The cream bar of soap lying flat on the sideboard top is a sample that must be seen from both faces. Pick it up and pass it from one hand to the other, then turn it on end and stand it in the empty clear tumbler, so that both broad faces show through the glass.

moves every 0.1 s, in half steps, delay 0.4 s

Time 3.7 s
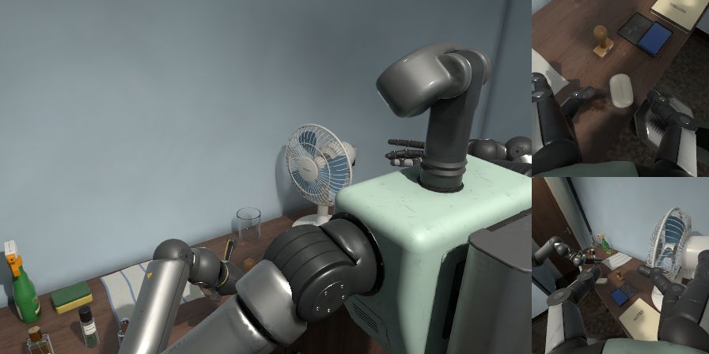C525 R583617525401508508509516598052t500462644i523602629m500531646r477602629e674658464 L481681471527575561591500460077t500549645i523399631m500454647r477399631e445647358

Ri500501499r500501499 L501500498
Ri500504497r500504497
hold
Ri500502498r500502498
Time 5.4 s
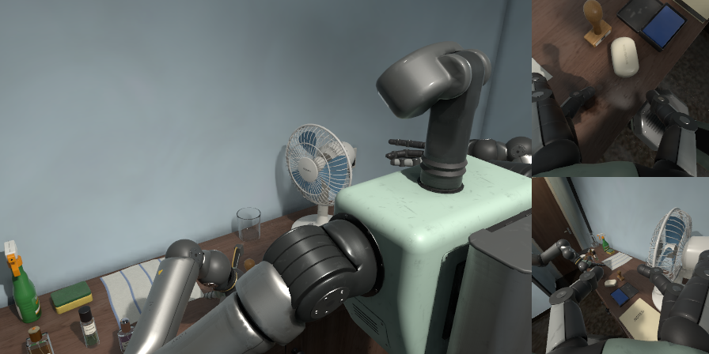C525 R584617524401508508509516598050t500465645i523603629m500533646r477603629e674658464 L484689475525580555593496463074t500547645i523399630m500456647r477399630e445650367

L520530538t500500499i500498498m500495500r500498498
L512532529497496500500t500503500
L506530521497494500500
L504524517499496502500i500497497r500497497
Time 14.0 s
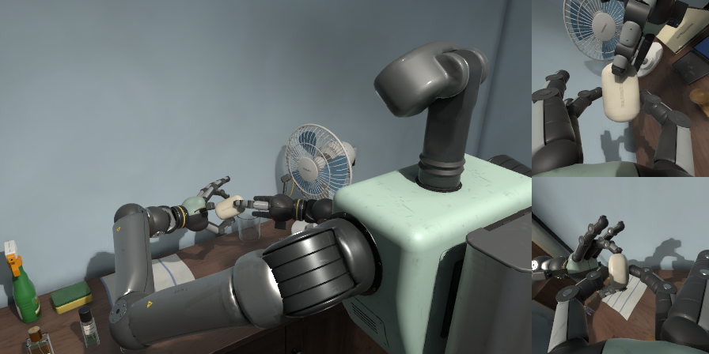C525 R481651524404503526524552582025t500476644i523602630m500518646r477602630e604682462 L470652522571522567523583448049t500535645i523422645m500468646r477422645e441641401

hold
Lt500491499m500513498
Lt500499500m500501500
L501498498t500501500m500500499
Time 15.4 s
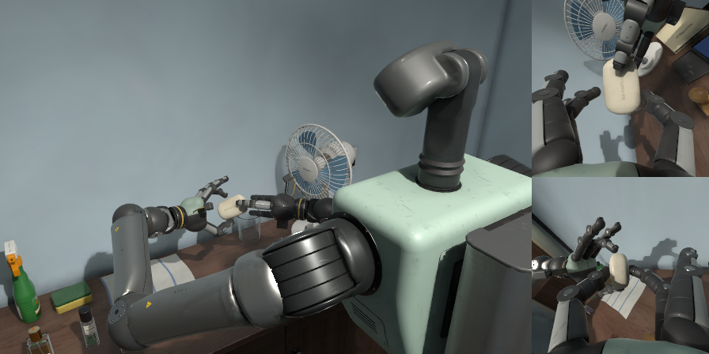C525 R483650525404504527525552582023t500478644i523588641m500518646r477588641e606682462 L468652521571522567523583448062t500541645i523419644m500461646r477419644e440640401

R505496544493518471500e454478542 L478486455
R503496547492518469500e434476531 L480484452i500499499r500499499
R499498544492518469500e424472522 L484484450i500496497r500496497
R498500543492516469500e422468518 L489480451
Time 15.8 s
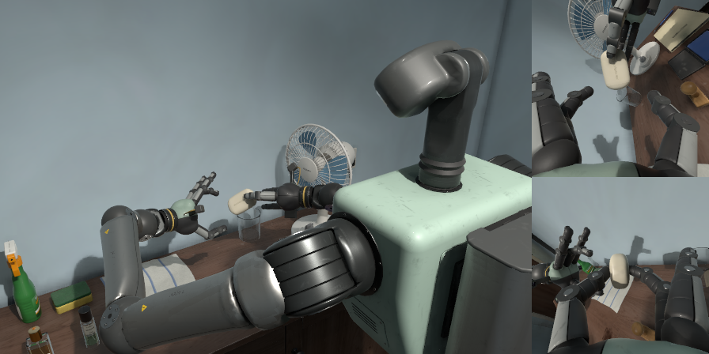C525 R488649532409520536541551576023t500478644i523588641m500518646r477588641e605680468 L463651516571522567523583449081t500551645i523402633m500452647r477402633e438639396

R497500544492516469500e428464520 L495482454i500498498r500498498
R495502546492514469500e437458528 L498482459
R494504545490514468500e451454540 L500484463500502500500
R494506545490514468500 L501486467
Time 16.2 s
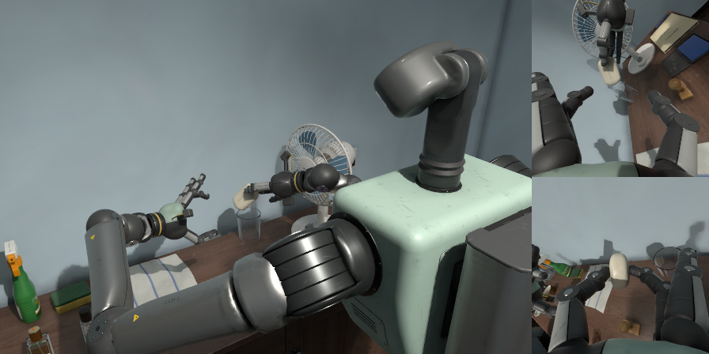C525 R488649542421542545561543566023t500478644i523588641m500518646r477588641e592675475 L458648506571522567523583449081t500550645i523400631m500452647r477400631e436637387

R492506543490514468500 L505488473
R493508546490514468500 L505490478
R491510545489512470500 L504490480
R491514542490512471500 L504492485
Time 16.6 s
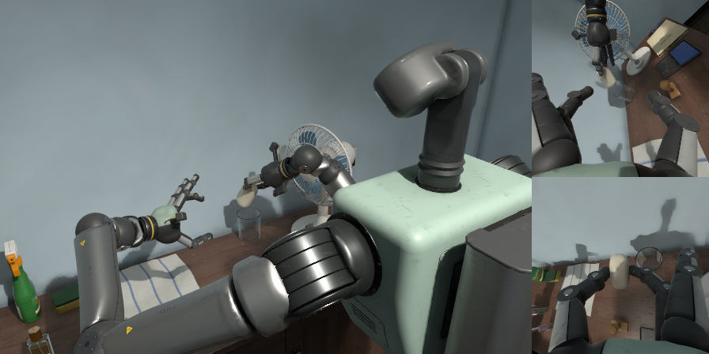C525 R487651552438561549576531556023t500478644i523588641m500518646r477588641e578667480 L456644497571522567523583448081t500550645i523398629m500452647r477398629e435636378

R492514538489510473500 L504494493
R494516535489510475500
R494520529491508479500
R498522521493506486500
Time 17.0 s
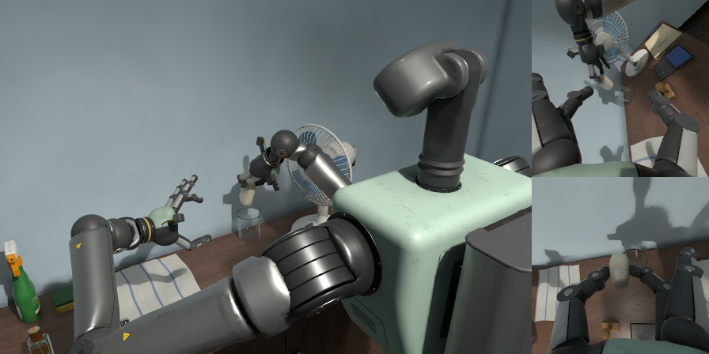C525 R485654562460578548587516547023t500478644i523588641m500518646r477588641e571654491 L457642492571522567522583448081t500550645i523398629m500452647r477398629e435635373

R501520511
R502516504501500498500
hold
hold
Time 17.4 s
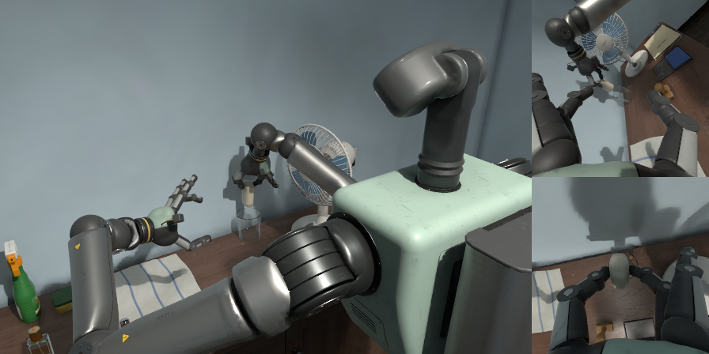C525 R483658568477587545592503540023t500478644i523588641m500518646r477588641e565640499 L456642491571522567523583448081t500550645i523398629m500452647r477398629e435635373

hold
hold
R503508497
R502522494
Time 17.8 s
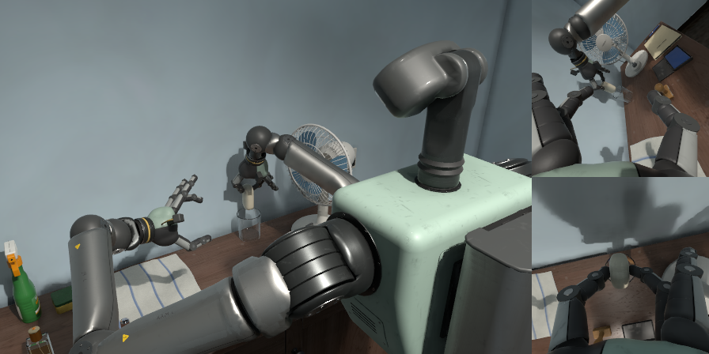C525 R483662571483588543592499538023t500478644i523588641m500518646r477588641e564638500 L457642491571522566522583448081t500550645i523398629m500452647r477398629e435635373

R502538494498500499500
R503546497500500497500
R503550497
R503550497
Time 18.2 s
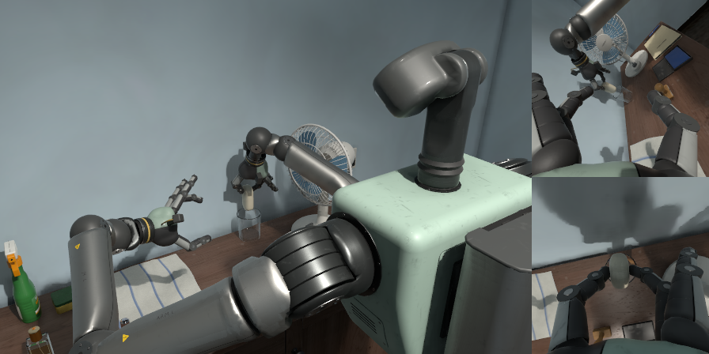C525 R483664571482588543592499539023t500478644i523588641m500518646r477588641e565638500 L457642491571522566522583448081t500550645i523398629m500452647r477398629e435635373

R503546497
R504538498e506500505
R504530498
R503524500
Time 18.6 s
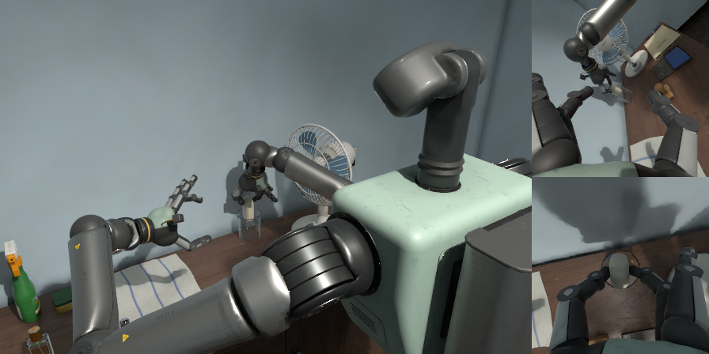C525 R483674570484589543592498539023t500478644i523588641m500518646r477588641e566641499 L456642491571522566522583448081t500550645i523398629m500452647r477398629e435635373

R501516498
R504510498
hold
hold
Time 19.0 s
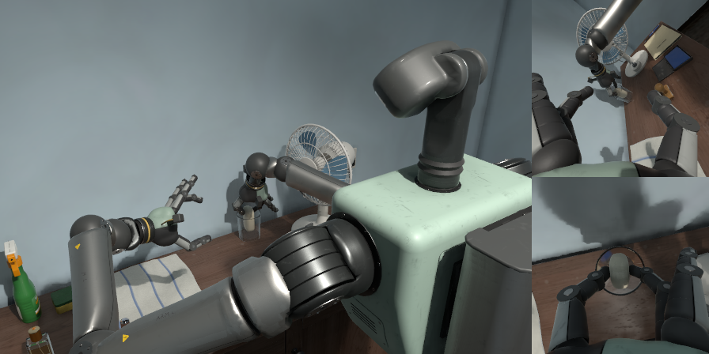C525 R483683570484589543592498539023t500478644i523588641m500518646r477588641e568643499 L457642491571522566522583448081t500550645i523398629m500452647r477398629e435635373

hold
Rt500515495i500501499m500478491r500501499
Rt500505499i500501500m500492498r500501500
R504496498t500499500m500501500
R504494498i500501499r500501499
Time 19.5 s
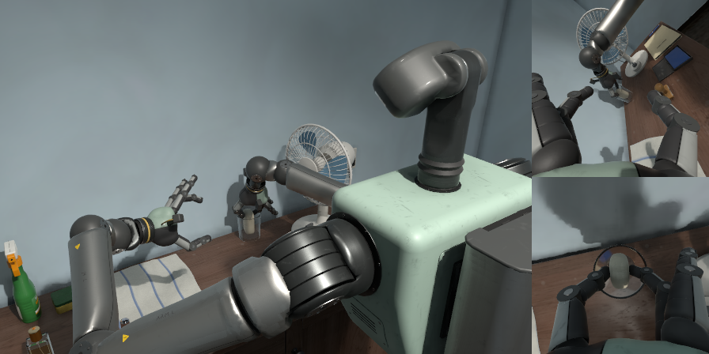C525 R483685570484589543592498539023t500478644i523587641m500518646r477587641e568643499 L457642491571522566522583448081t500550645i523398629m500452647r477398629e435635373

Rt500500499
R503494500t500500499i500499501m500500499r500499501
R501494498t500497500i500498502m500502500r500498502
R501490498t500496500i500499501m500504500r500499501
R504478498t500497500i500501500m500503500r500501500
R505462497i500507495m500504500r500507495
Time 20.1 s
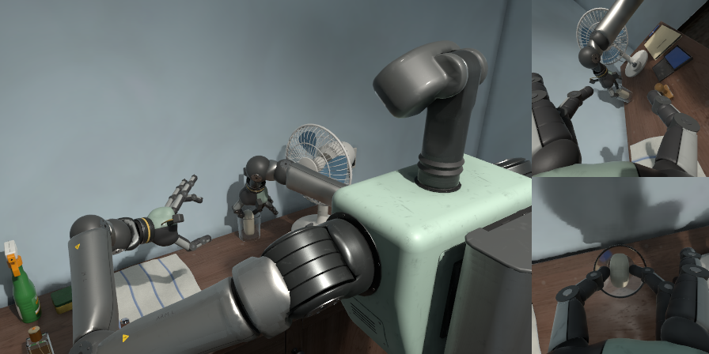C525 R483684570484589543592498538027t500476644i523587641m500520646r477587641e568643499 L457642491571522566522583448081t500550645i523398629m500452647r477398629e435635373

R505440491i500510493r500510493
R507422482499500502500t500500501i500508494m500503501r500508494
R514410465499498502500
R520412449499496502500t500499501i500509493r500509493
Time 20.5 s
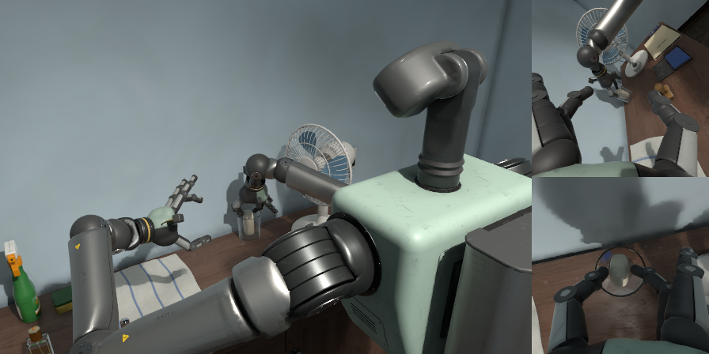C525 R483682570484589543592498539032t500473644i523587641m500523646r477587641e568643499 L457642491571522566522583448081t500550645i523398629m500452647r477398629e435635373

R523426438i500509492r500509492
R524446434497498500500
R522466443i500507494r500507494
R517480455
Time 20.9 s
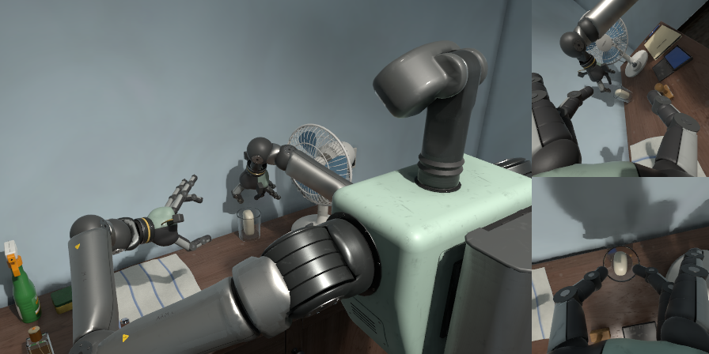C525 R484667566482589543592499539036t500472645i523593637m500526647r477593637e566643497 L456642491571522566522583448081t500550645i523398629m500452647r477398629e435635373

R509492474i500504496r500504496
R505496491
hold
hold
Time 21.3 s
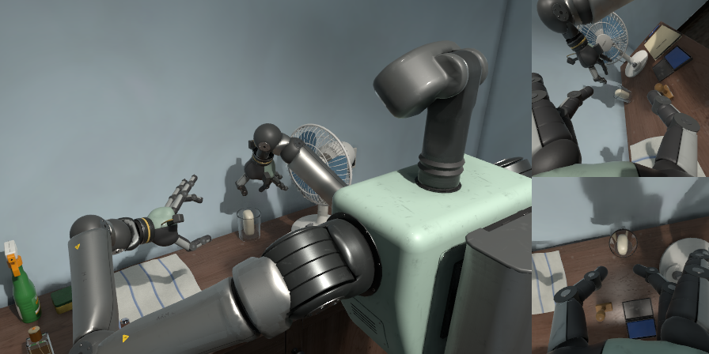C525 R488655554481589542591501541037t500472645i523598633m500526647r477598633e564649490 L457642491571522566522583448081t500550645i523398629m500452647r477398629e435635373

hold
hold
hold
hold
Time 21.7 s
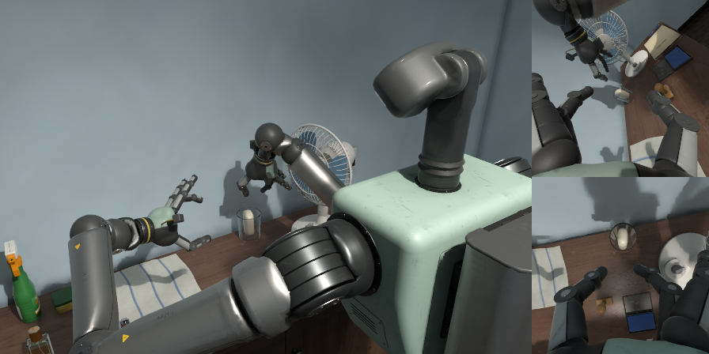C525 R489654550481589541591500541037t500472645i523602629m500527647r477602629e563650488 L457642491571522566522583448081t500550645i523398629m500452647r477398629e435635373

hold
hold
hold
hold
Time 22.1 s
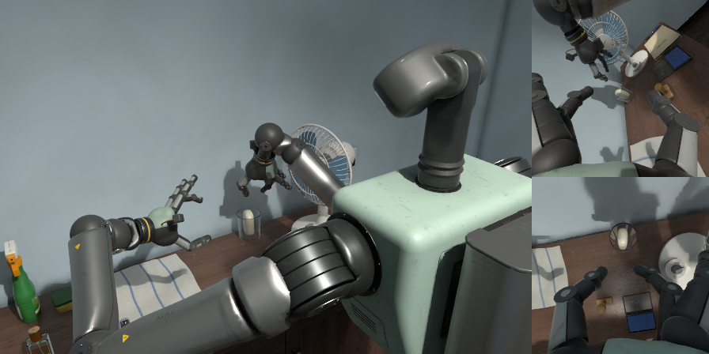C525 R489654550481589541591500541037t500472645i523602629m500526647r477602629e563650488 L457642491571522566522583448081t500550645i523398629m500452647r477398629e435635373

hold
hold
hold
hold
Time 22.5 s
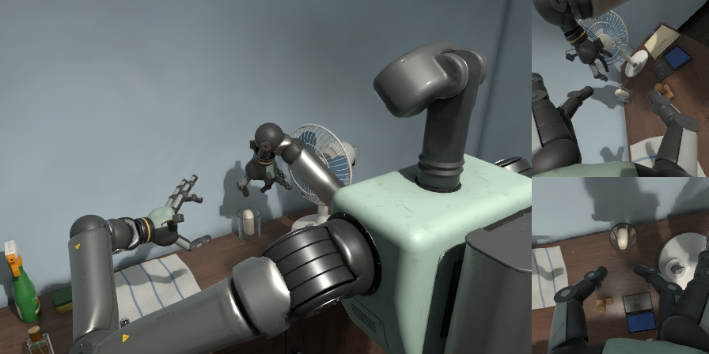C525 R489654550481589541591500541037t500472645i523602629m500527647r477602629e563650488 L457642491571522566522583448081t500550645i523398629m500452647r477398629e435635373

done
